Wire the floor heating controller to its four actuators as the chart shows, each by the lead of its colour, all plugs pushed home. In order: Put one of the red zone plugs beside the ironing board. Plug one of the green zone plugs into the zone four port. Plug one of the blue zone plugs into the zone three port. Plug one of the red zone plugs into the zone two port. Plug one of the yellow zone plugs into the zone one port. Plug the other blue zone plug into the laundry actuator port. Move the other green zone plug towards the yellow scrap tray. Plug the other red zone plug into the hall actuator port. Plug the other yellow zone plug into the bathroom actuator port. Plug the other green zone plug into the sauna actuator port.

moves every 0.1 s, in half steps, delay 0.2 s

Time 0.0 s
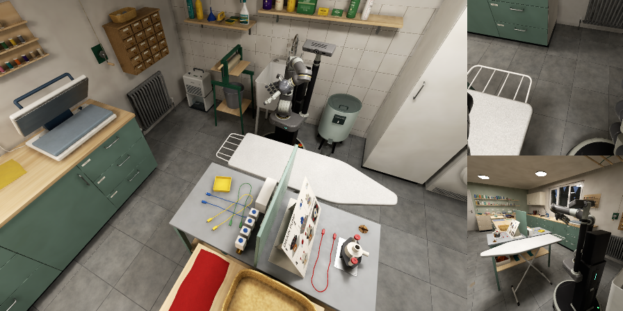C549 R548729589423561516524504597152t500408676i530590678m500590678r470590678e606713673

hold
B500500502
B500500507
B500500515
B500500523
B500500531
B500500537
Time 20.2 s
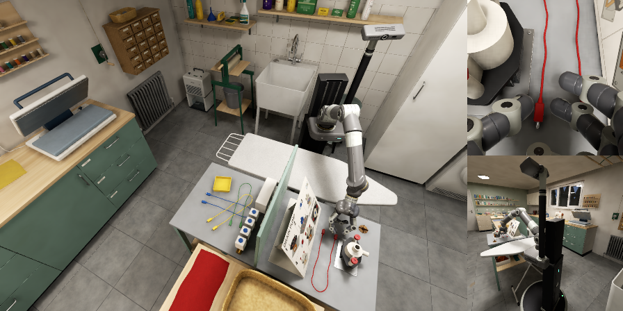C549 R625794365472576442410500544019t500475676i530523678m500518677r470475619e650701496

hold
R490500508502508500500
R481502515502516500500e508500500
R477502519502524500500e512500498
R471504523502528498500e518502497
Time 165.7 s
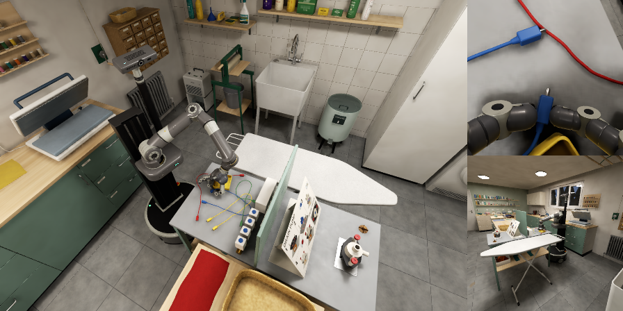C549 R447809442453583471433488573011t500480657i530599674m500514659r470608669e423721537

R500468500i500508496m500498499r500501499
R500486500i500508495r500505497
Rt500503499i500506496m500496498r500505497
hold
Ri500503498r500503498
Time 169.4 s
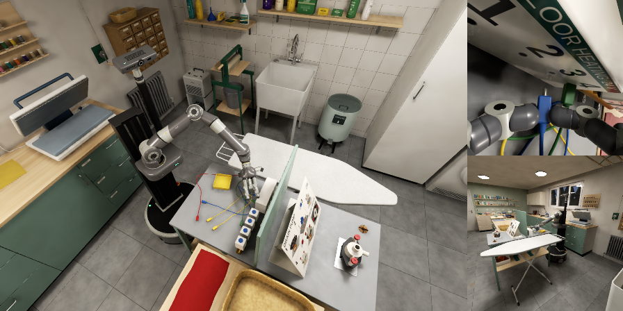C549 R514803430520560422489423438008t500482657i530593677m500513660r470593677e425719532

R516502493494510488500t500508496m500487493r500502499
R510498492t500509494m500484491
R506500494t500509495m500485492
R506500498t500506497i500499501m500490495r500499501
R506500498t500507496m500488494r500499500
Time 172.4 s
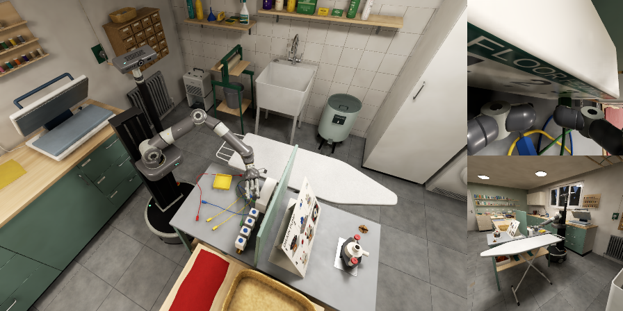C549 R519803426519552417473421444016t500479657i530603673m500518660r470602673e429730534

Ri500511491r500511491
Rr500508494
hold
Rt500505500i500502498m500495500
hold
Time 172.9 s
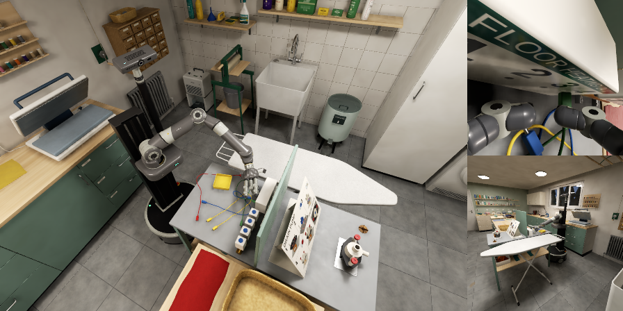C549 R517803427519552417473421445017t500479658i530623658m500519660r470624657e428730535

Rm500495500
Rt500504500m500495500
Rt500503500m500495500
Rt500503500m500495500
Rt500504500m500495500
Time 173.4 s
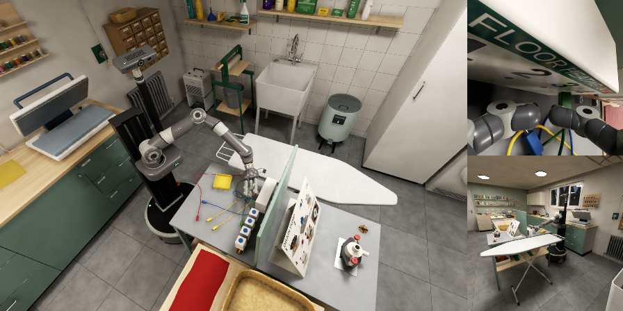C549 R517803427519552417473421445005t500484658i530625657m500513660r470625657e428730535

Rt500504500
Rt500504500
Rt500501499m500497499
Rt500501499i500495504m500496498r500497502
Ri500494505r500495504
Rt500502499i500493505m500496498r500495504
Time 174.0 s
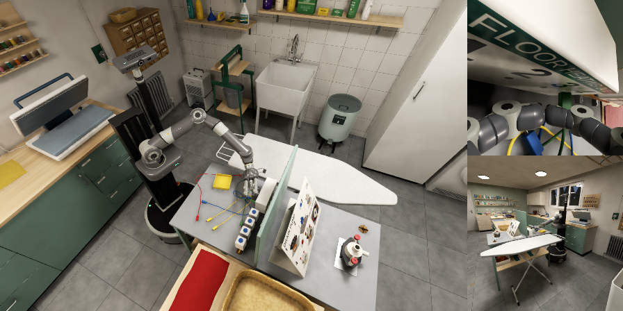C549 R517803427519552417473421445000t500488658i530624657m500508661r470624657e428730535

Ri500494505r500492506
Ri500495504r500492506
Ri500496503r500493505
Ri500495504r500496503
R498492506500500498500t500501499i500497502m500498499r500499501
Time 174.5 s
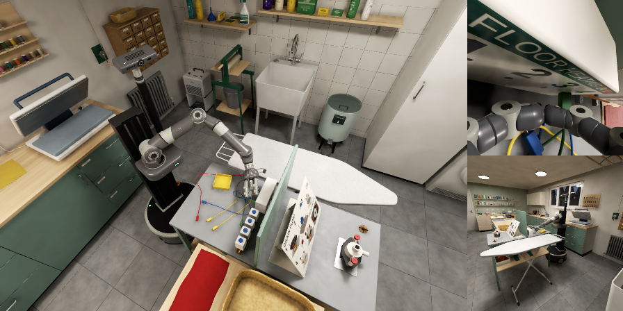C549 R517803427519552417473421445000t500488658i530615664m500507660r470614665e428730535

R493480520502500498500t500497499i500503498m500503499r500505497e486476507
R485466533510502494500t500492500i500510492m500510500r500511492e474444503
R471456537527508485500t500491500i500512491m500512500r500511491e460408491
R453458530541510475500e447386478
R429466517547512470500e431380473
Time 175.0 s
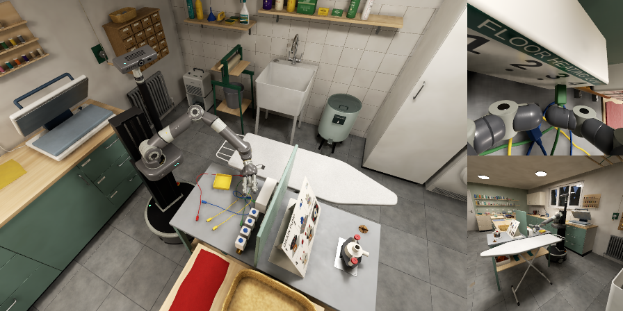C549 R515798432520556420469426440006t500484658i530618662m500513660r470620662e425724536

R412476507549516468500t500498500r500503497e421382463
R402486498545516468500r500503497e420392457
R400498490537516471500e424408453
R406506489529516477500r500504496e434426452
R422514489521514483500
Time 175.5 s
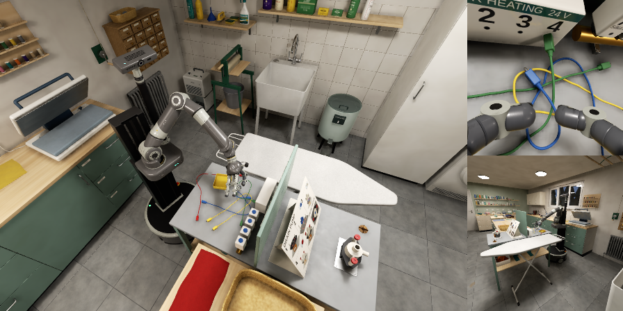C549 R493791436532577445444469423018t500478658i530625657m500520660r470622660e405693529

R448522490510510490500
R470524493504506496500r500503497
R490514498
R496504500
hold
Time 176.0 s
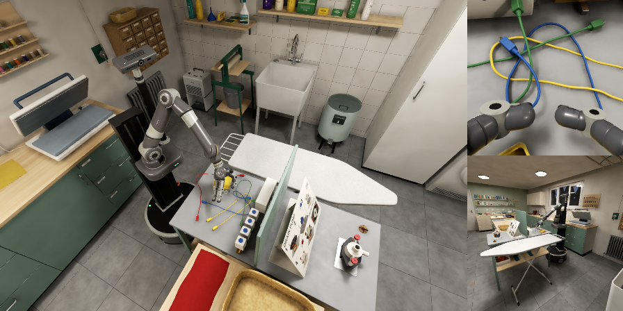C549 R478796434537580452434486426019t500478658i530625657m500520660r470621660e394680519

hold
R512514488r500503497
R523528479
R523534479
R517532485r500503497
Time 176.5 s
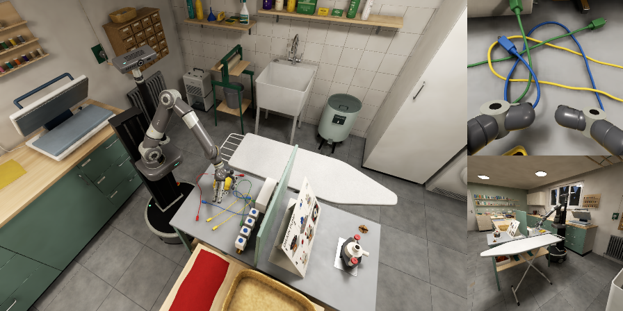C549 R479798432536580452434486426019t500478658i530625657m500520660r470620661e396681518

R510530488
R510528490r500503497
R506524496r500503497
R502518500r500503497
Rr500503497
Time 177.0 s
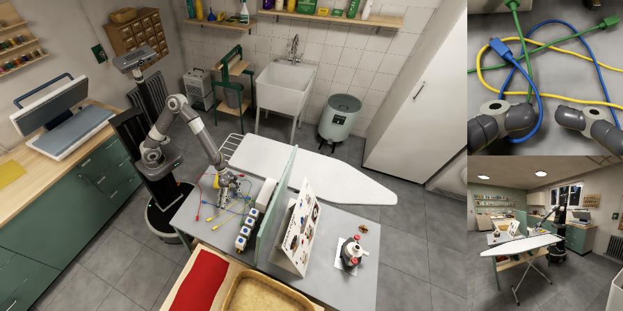C549 R484807428536580452434485426019t500478658i530625657m500520660r470618662e405686513

Rr500503497
R500500500
Rr500505496
Rt500504500m500496500r500509492
Rt500505500m500495500
Rt500505500m500495500
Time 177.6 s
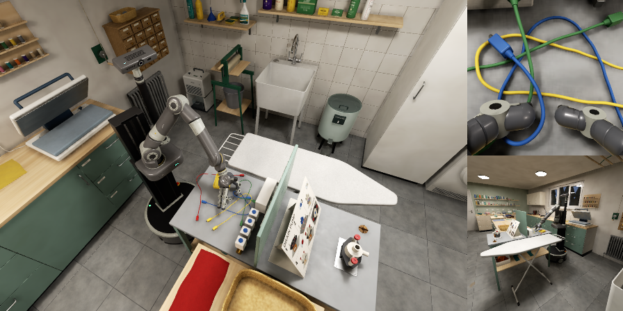C549 R484809429536580452434486426019t500478658i530625657m500520660r470616665e407687512

Rt500504500m500495500
Rt500503500m500495500
Rt500503500m500495500
Rt500504500m500495500
Rt500504500m500495500
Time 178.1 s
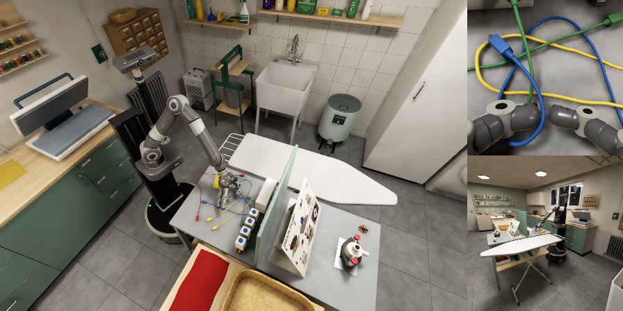C549 R484809428536580452434486426006t500483658i530625657m500513660r470619662e406687512

Rt500505500m500494500
Rt500505499m500494499
Rt500502498m500497498
R498498500t500505497i500498502m500493496r500503497
R498494500t500506496i500493506m500490494r500499501
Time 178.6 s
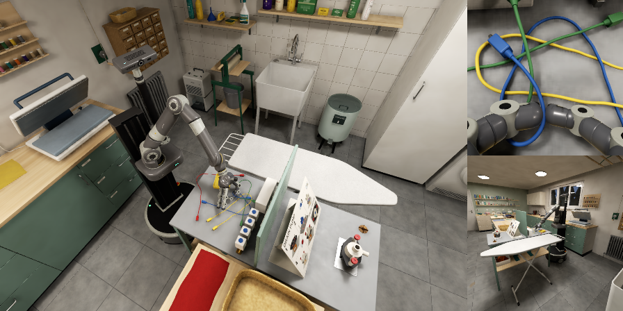C549 R484809428536580452434486426000t500486660i530625657m500509662r470619662e406687512

R500486500i500491508r500495504
R500482500i500491507r500493505
R500488500i500492506r500493505
Ri500493505r500493505
Rr500493505
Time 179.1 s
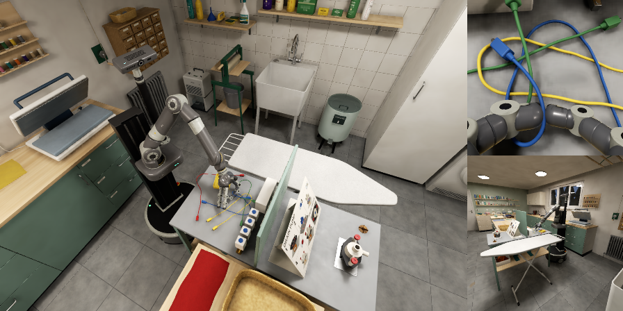C549 R484807429536580452434486426000t500486659i530618663m500509661r470616665e405686513

hold
R498498500i500501499r500499501
R494488498498500496500
R488476498496498494500
R476470497492502492500
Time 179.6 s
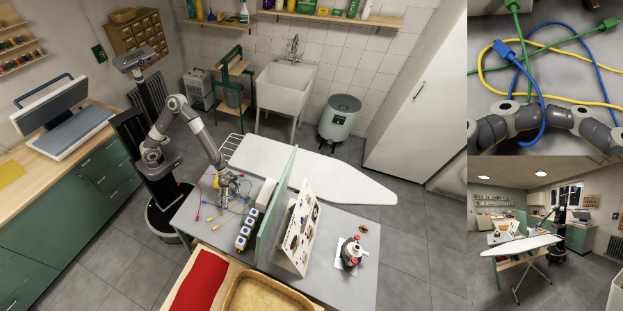C549 R484806428536580452434486426000t500486659i530606672m500509661r470606672e405686513

R464470493488506488500
R450482494490508490500
R438496492494508494500
R432502491496508498500
R432502495496508500500
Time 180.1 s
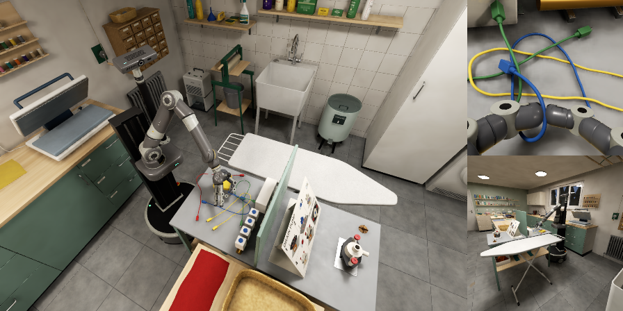C549 R475799427541573446431487429000t500486659i530603673m500509661r470606672e397682518

R436508500500510500500
R442518502504510502500
R450526500506508506500
R458532502508508508500
R468534503510508510500
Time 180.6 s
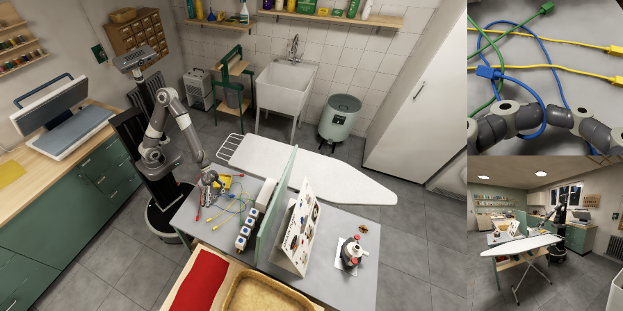C549 R457801426538573442425487435000t500486659i530603673m500509661r470606672e391679520

R478532501510508510500
R488524502508504506500
R494516502506502504500
hold
Rt500505497m500492496
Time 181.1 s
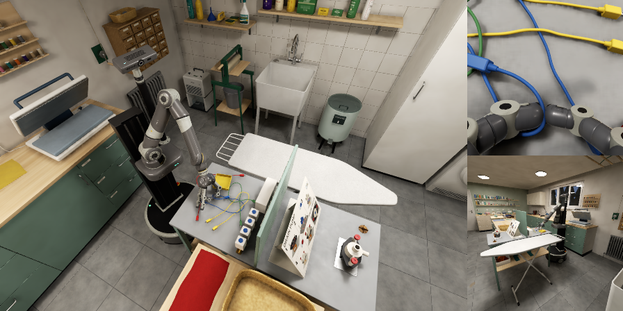C549 R449810427528579446422486439000t500487659i530603673m500509661r470606672e394680517

Rm500491495
R498500500t500506497
R498500500500502498500
R498494500498510498500
R496488502496522496500
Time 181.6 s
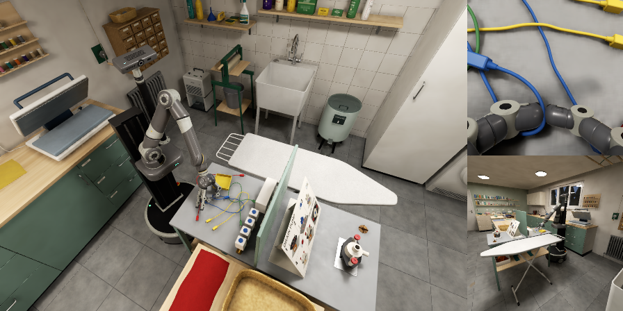C549 R449810427527580447422486439000t500487659i530603673m500509661r470606671e395680517

R496488506496536498500e524564601
R494492508498546500500e534582605
R494500506498552500500e539588589
R494506506500554502500
R496512504504544502500
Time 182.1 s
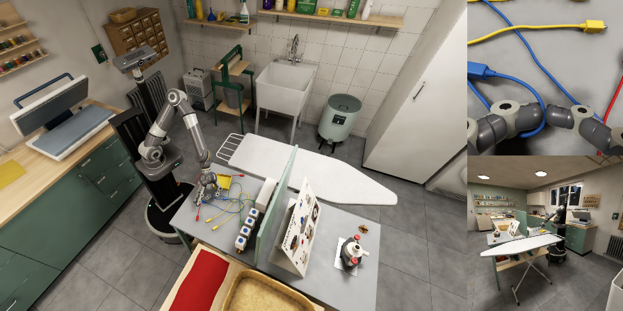C549 R447808428511579439407487466000t500487659i530603674m500509661r470606672e399692536

R498516502504528502500
R496514498504514502500
Rt500505497
R498504500500502498500
R498502500t500506497
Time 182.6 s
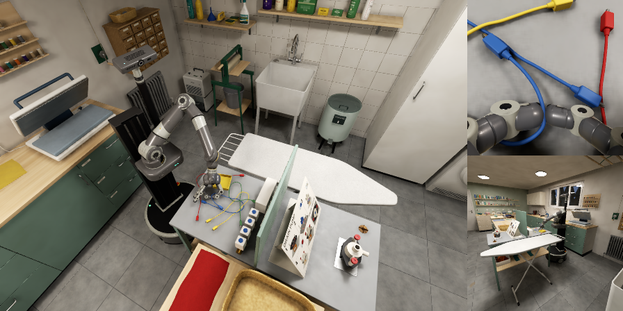C549 R446811428492580441401485494000t500487659i530603674m500509661r470607671e408708545

hold
hold
R500498504496486498500
R500496508494472498500
R498496506496466496500
R500500502498466498500
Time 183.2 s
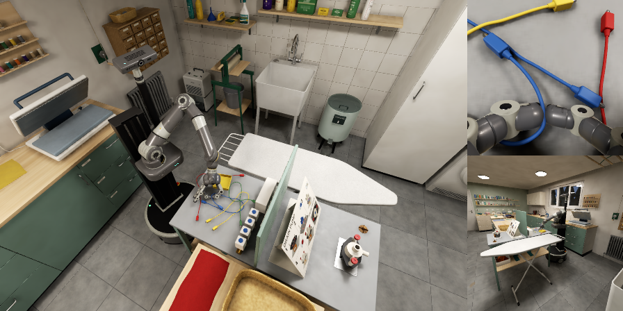C549 R446811428492580440401485493000t500487659i530603674m500509661r470607671e407708545

R500506502504474500500
R500508502506484500500
R500506500504492500500
hold
hold
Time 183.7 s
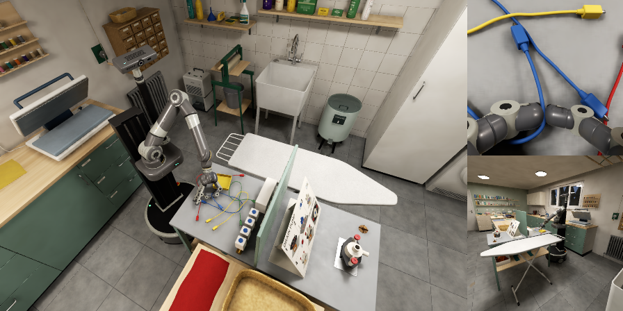C549 R446811430510580440407485465000t500487659i530603674m500509661r470608670e401695538

hold
R500486500494498494500
R500472500486496491500
R500464502482496491500
R500462502480498491500t500505497
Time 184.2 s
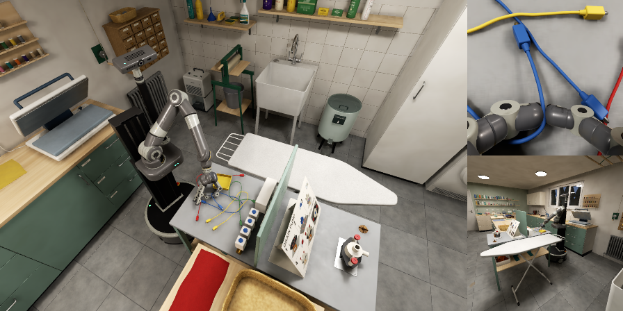C549 R447810430511579439408485464000t500487659i530603674m500509661r470607671e400695540

R502470500484498493500
R502478500488498496500t500506497
Rt500505497m500492496
Rt500504498i500507496m500494497r500503498
R500500500t500503498i500509494r500506496
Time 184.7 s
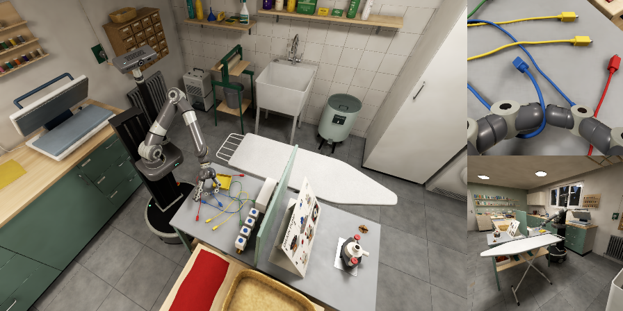C549 R447801430517568429408486464000t500487659i530603674m500509661r470606671e394701551

Ri500510493r500507495
Ri500507495r500507495
Ri500503498
R500498500500498498500r500504497
R500492498504488500500i500501499
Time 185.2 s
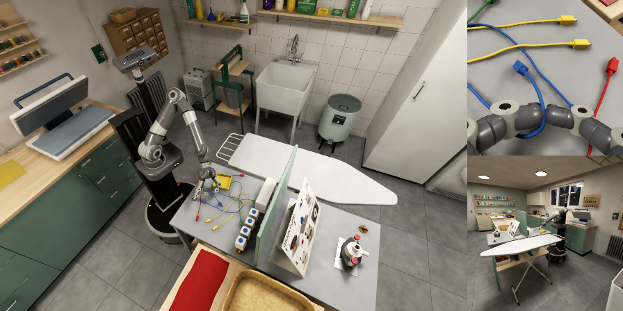C549 R447801430518568429408486464000t500486659i530613667m500509661r470611668e394701552

R502486494506474504500i500502498r500502498
R504488490508466504500t500504498
R506494490510464504500i500503498m500493497r500501499
R506500488508468504500t500505497i500502498m500492496r500501499
R505508486508476504500i500501500r500501500
